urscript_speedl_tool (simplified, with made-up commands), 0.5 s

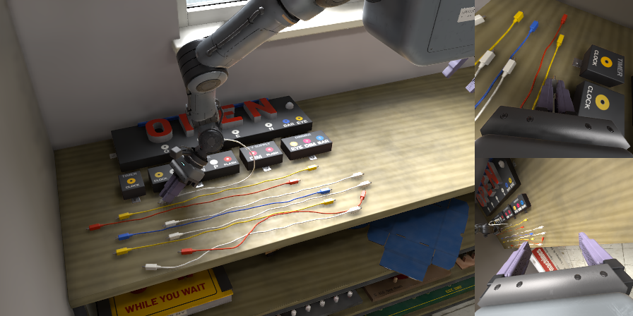R 636 658 1193, -53 85 -5, 84 53 12, 94. L -205 914 986, -61 69 -38, -53 0 85, 11. Base. Camera 897, 0 62 79, 100 0 0

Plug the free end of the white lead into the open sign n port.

right: speedl(in_tool([0.000, 0.000, 0.000, 0.00, 0.00, 0.00]), a=5)
right: rq_move(0)
left: speedl(in_tool([0.047, -0.012, -0.086, 0.00, -0.17, -0.02]), a=5)
left: rq_move(255)
set_base([0.000, 0.000, 0.000])
